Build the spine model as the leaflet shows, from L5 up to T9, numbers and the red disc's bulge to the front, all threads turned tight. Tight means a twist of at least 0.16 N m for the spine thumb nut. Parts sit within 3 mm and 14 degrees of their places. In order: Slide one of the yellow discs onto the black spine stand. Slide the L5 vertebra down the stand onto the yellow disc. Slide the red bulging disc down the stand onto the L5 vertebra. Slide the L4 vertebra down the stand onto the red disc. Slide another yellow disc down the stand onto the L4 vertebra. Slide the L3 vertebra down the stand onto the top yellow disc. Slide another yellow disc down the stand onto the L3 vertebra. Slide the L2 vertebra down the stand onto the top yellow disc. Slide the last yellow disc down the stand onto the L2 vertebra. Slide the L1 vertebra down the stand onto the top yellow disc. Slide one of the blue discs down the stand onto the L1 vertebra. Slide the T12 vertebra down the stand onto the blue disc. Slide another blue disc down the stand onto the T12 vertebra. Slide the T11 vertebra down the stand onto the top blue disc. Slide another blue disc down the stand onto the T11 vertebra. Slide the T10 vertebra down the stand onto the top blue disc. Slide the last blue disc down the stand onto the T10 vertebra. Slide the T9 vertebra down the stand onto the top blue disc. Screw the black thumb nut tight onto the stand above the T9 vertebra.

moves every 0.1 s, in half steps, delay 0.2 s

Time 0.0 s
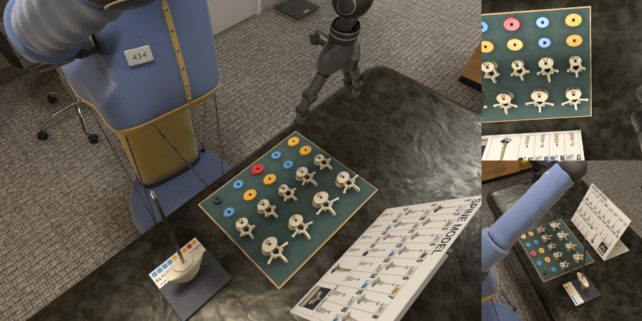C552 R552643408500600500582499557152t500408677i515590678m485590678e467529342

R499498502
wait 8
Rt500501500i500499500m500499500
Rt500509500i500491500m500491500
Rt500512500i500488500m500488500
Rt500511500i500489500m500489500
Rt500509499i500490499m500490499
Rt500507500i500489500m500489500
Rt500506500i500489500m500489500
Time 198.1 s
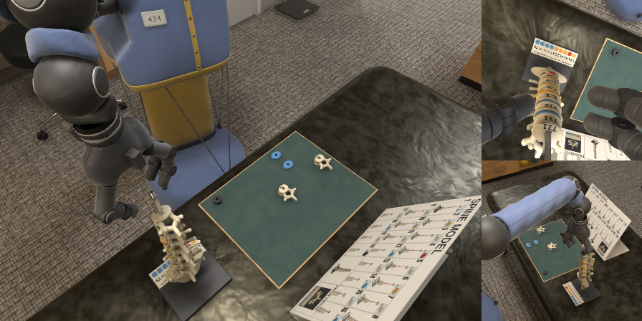C552 R454626334507600504551493586047t500464662i515533661m485533661e347519374

R570558564501506502500t500503499e556520469
R570556564499508502500t500494505i500496499m500496499e558522470
R567554566500508500500t500498502i500499500m500499500e562522469
R567554567500506500500t500502499e566522470
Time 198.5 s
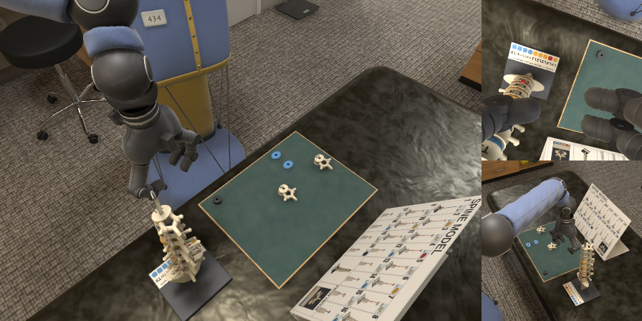C552 R465637349505600504555494583038t500469659i515529660m485529660e359521369

R569554566500506500500e572524472
R569558566498508499500e578528473
R570558564498508499500e581528476
R570556564500506500500e584530479
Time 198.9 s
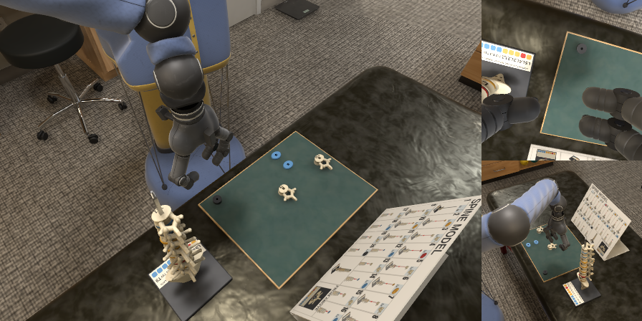C552 R480650363504600503560496580036t500470659i515528660m485528660e376525364

R567556566500506500500e588532482
R567556566500506500500e591534485
R567556566498508499500e592538487
R568556564498508499500e595540492
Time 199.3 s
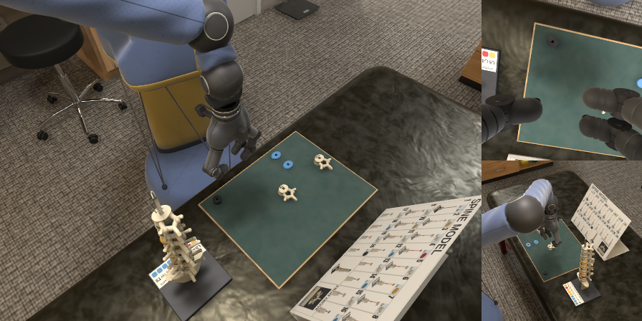C552 R495663376503600502564497577036t500470658i515528660m485528660e397531360

R570556564500506500500e598540497
R570556564500506500500e599542502
R569556566498508499500e600546506
R567556566498508501500e599548510
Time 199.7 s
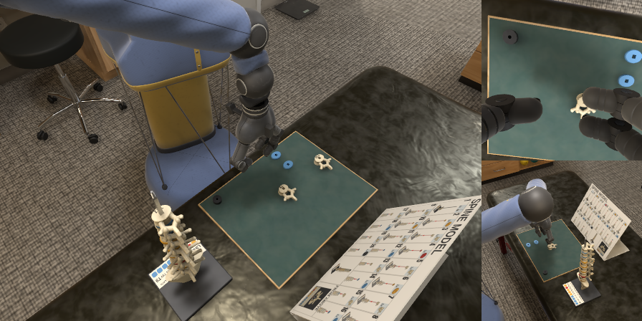C552 R510676390502600501568498573036t500470658i515528660m485528660e420539360

R568556564498506499500e599550516
R566554563500506500500e592548518
R558546555500506500500
R544536545498504499500
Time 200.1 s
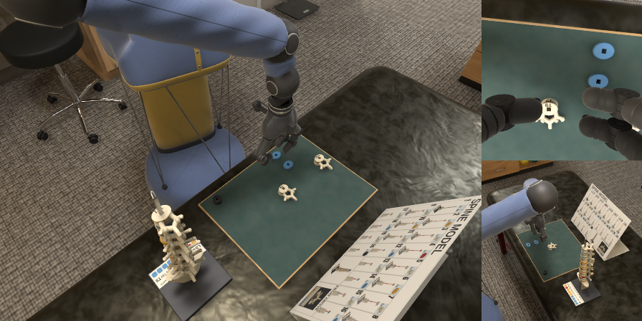C552 R525689403500600500572500569036t500470658i515528660m485528660e442548364

R524520525
hold
R499498502
hold
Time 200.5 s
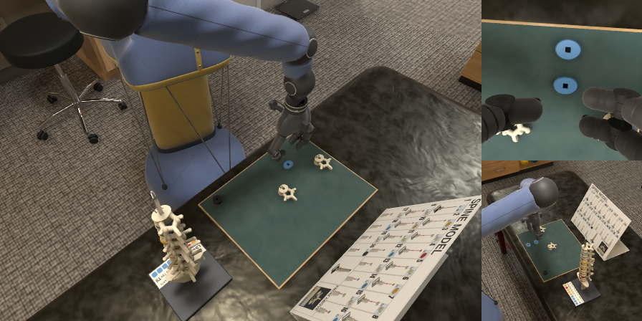C552 R533696411500600499574501567036t500470658i515529660m485528660e451553367

hold
hold
R504530501500498500500
R506562500500496500500e522546494
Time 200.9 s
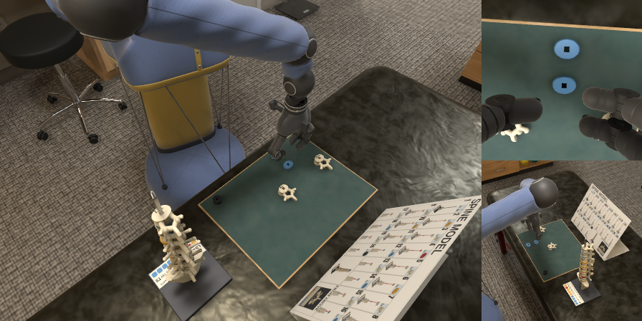C552 R533695411500600500574500567036t500470658i515529660m485528660e451553367

R504574501500496500500e526552495
R501564502e520546495
R501550502
R501536502
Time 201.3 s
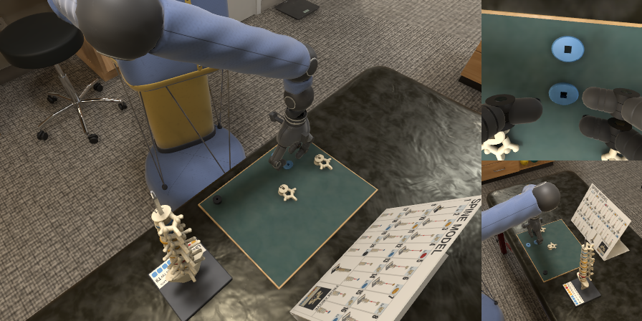C552 R534710411500600500572500569036t500470658i515529660m485528660e456563366

R499518502
hold
R499498502
hold
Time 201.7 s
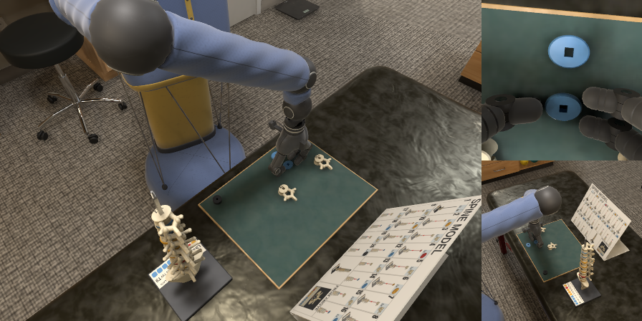C552 R534715411500600500572500569036t500470658i515529660m485528660e457567365

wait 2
Rt500508500i500492500m500492500
Rt500501500i500499500m500499500
Rt500502499i500498499m500498499
Rt500503498i500497498m500497498
hold
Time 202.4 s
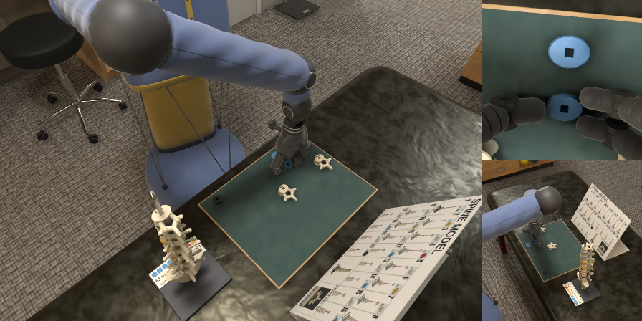C552 R534715411500600500572500569029t500474659i515525660m485525660e457567365

hold
Rt500498501i500501501m500501501
Rt500500501i500500501m500500501
R501492502t500502500i500498500m500498500
R501480502t500503499
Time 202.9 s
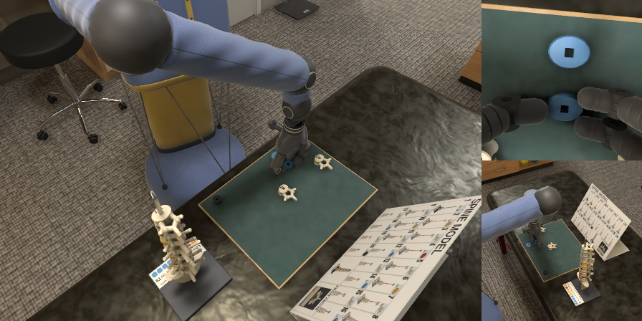C552 R534715411500600500572500569027t500475658i515524659m485524659e457567365

R499462502t500504499i500496499m500496499
R500442500t500504499e484460504
R502444501e486464505
R501470502i500496499e495484503
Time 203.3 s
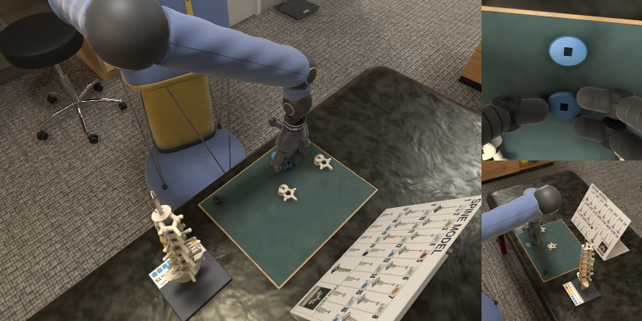C552 R533709411500600500572500569025t500476658i515523660m485523659e455561366

Rt500505498m500496499
hold
hold
hold
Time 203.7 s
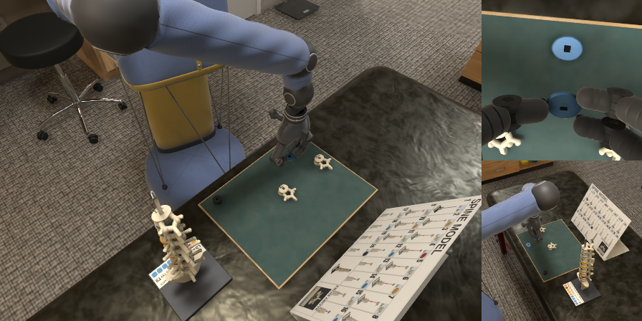C552 R534704411500600500572500569024t500476659i515523660m485523660e454559366

R484468481
R467436460500502500500
R456418447e422442483
R455414444500502500500e418440489
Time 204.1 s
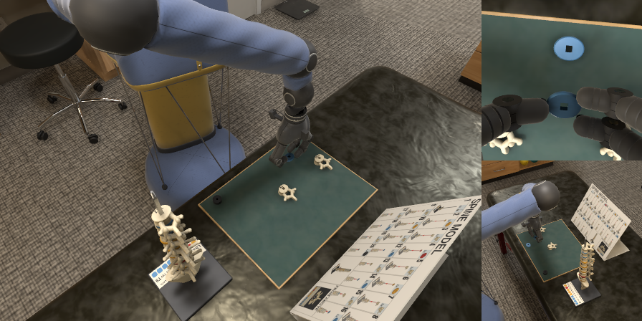C552 R531700408500600500572500569024t500476659i515523660m485523660e447554364

R455414444e417440492
R455414444501504502500
R457414445
R457414445499502502500
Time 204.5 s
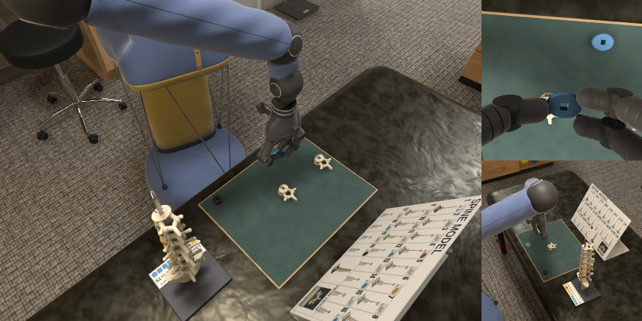C552 R521681395501600500573500568024t500476659i515523660m485523660e429540362

R455414444499502502500e424450507
R455412444e425450511
R455414444499504502500e426454513
R455414443e430458514
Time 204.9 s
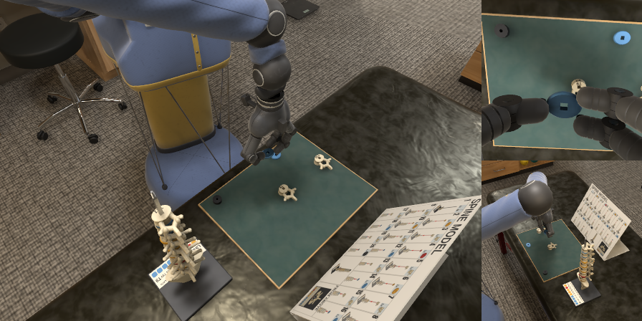C552 R511663383501600500575499566024t500476659i515523660m485523660e410529364

R457414443499502502500e433460517
R457414445499502502500e437462520
R457414445499502502500e440466521
R455412444499502502500e444466522
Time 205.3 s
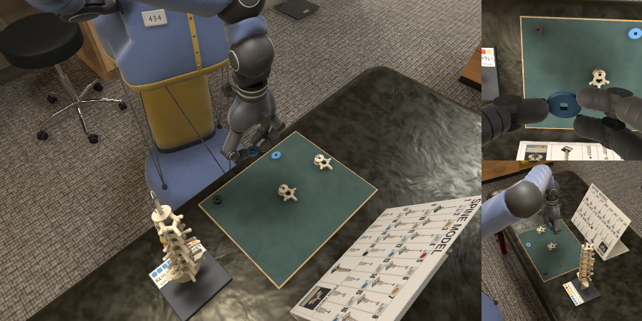C552 R501645370501600500576500565024t500476659i515523660m485523660e394520368

R455416444499504502500e450466524
R457414445e457466528
R457414445499502502500e461468529
R455416444499502502500e468470529
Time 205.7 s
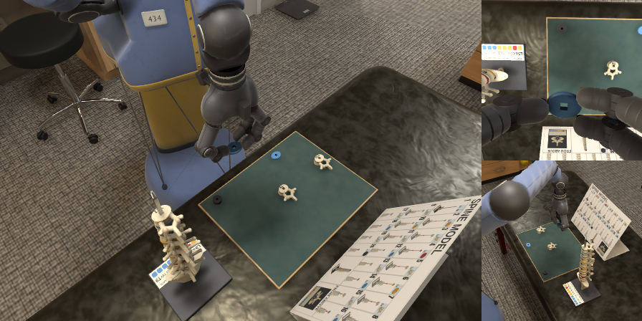C552 R491626357501600500577499563024t500476659i515523660m485523660e382512373

R452422440499502502500e470474527
R447432434499504502500e473480522
R441448426e475486516
R437464419
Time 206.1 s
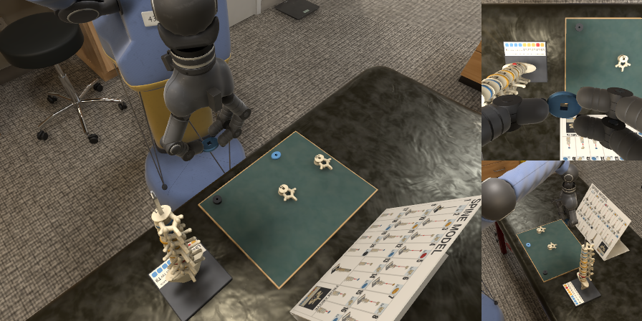C552 R480609344501600501578499562024t500476659i515523660m485523660e374507379

R435480418
R441496426
R458518449
R478530475e493516486
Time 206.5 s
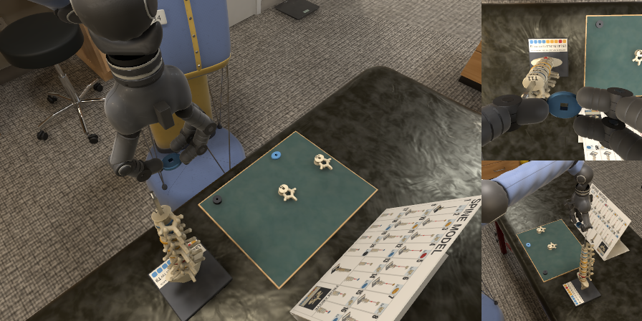C552 R466602326501600501579499562024t500476659i515523660m485523660e368507380

R494522492e500508492
hold
hold
hold
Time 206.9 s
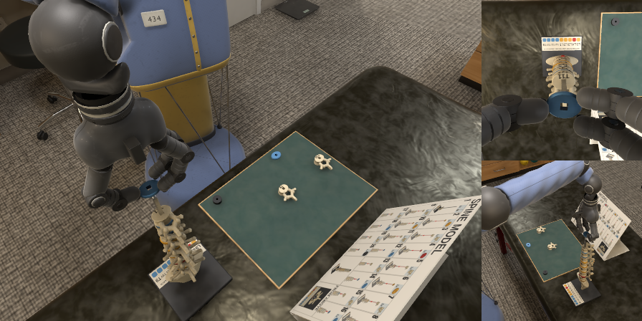C552 R461607320500600501579499562024t500476659i515523660m485523660e367508378

R501502502498490499500
R501506502498482499500
R501508504500486500500
R501512504
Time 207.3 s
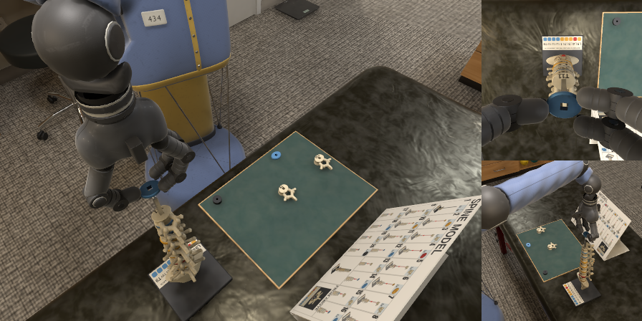C552 R461608321500600500576500565024t500476659i515523660m485523660e366508378

R501516502
R501520502
R499526504
R499532504
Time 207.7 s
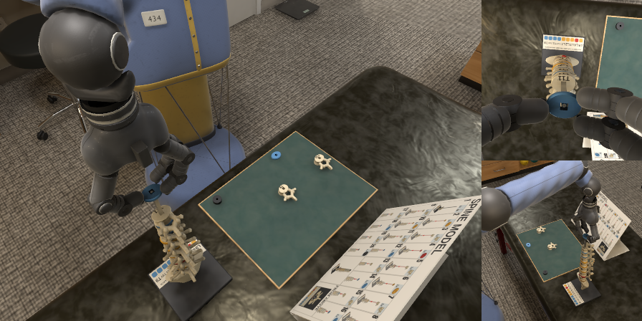C552 R462611321500600500573500568024t500476659i515523660m485523660e366510377

R501542502
R501552502e499526479
R501546502
R501530504
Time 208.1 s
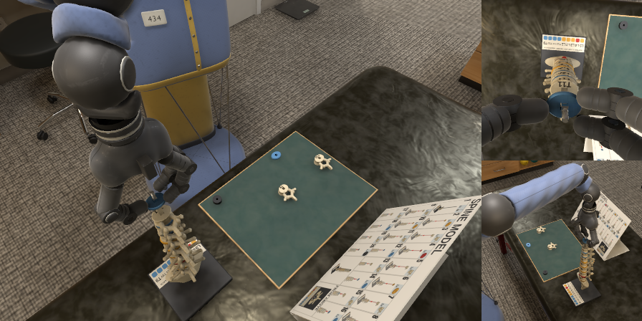C552 R462620321500600500573500568024t500476659i515523660m485523660e365515373

R501512504
hold
hold
hold
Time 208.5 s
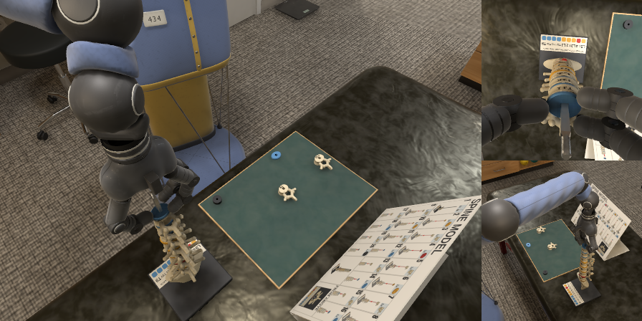C552 R461626321500600500573500568024t500476659i515523660m485523660e365517372

Rt500502499i500498499m500498499
Rt500499500i500499500m500499500
Rt500498500i500502500m500502500
Rt500497500i500503500m500503500
Rt500496500i500505500m500505500
Rt500489501i500512502m500512501
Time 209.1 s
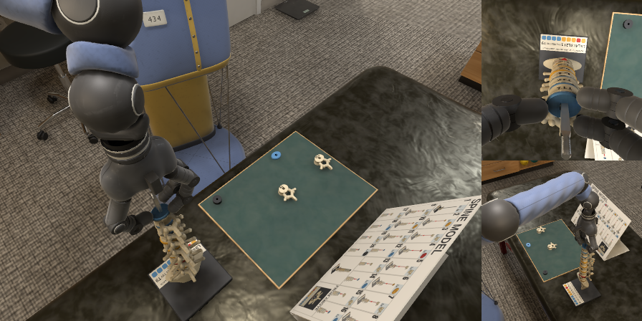C552 R461626321500600500573500568027t500475659i515524660m485524660e365517372

Rt500487507i500517512m500516511
Rt500485512
Rm500509509
hold
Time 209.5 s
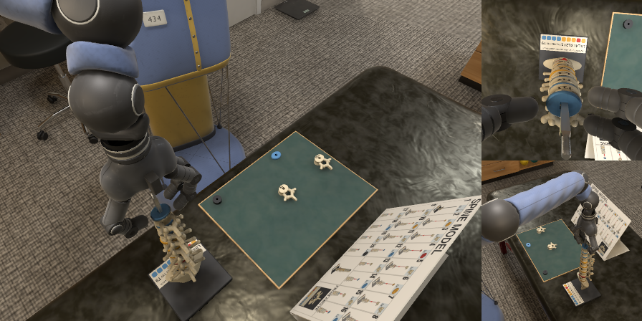C552 R461626321500600500573500568056t500461665i515540670m485539669e365517372

Rt500496502
Rt500499500
Rt500501499
Rt500503498
